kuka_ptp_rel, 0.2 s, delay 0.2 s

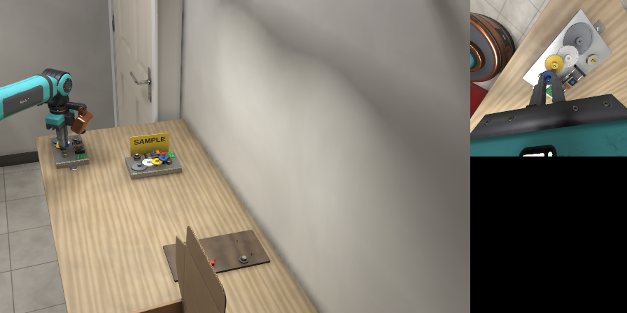R joints -31 6 91 0 82 83, 630 337 73, 0 0 -100, 79 61 0, 12. Base. Camera 54 -1130 988, 59 61 -53, 75 -65 8

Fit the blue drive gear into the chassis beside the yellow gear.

PTP_REL {A1 0.00, A2 0.01, A3 0.31, A4 0.00, A5 -0.33, A6 0.00}
GRIP(0.0)
